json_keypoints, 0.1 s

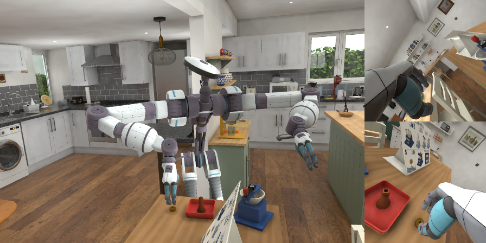R 562 -309 68, 1 2 -100, 94 -34 1, 38, tips 21 29 153, 33 87 154, 9 88 154. L 744 299 229, 57 7 -82, -75 44 -49, 45, tips 22 -25 153, 34 -91 154, 9 -91 155. Base. Camera 1728 -460 691, -96 18 -20, 19 98 -5
{"right": {"points": [560.2, -311.6, 187.7, 534.7, -299.5, 67.5, 589.1, -319.2, 67.9], "thumb": [21.4, 29.0, 153.0], "index": [33.3, 87.0, 154.4], "middle": [9.3, 87.5, 154.1]}, "left": {"points": [675.7, 289.9, 327.0, 719.7, 313.0, 213.0, 768.8, 284.4, 244.9], "thumb": [21.6, -25.1, 153.2], "index": [33.7, -90.7, 154.4], "middle": [9.5, -90.6, 154.5]}, "base": [0.0, 0.0, 0.000]}

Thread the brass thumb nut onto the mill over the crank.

{"right": {"points": [558.3, -314.3, 182.3, 530.8, -303.8, 62.5, 584.9, -324.4, 62.2], "thumb": [21.5, 28.4, 153.0], "middle": [9.3, 87.8, 154.2]}, "left": {"points": [675.5, 290.0, 327.0, 719.4, 313.3, 212.9, 768.9, 284.4, 245.0], "thumb": [21.7, -24.9, 153.2], "index": [33.7, -90.6, 154.4], "middle": [9.5, -90.5, 154.5]}, "base": [-0.1, -0.1, 0.000]}
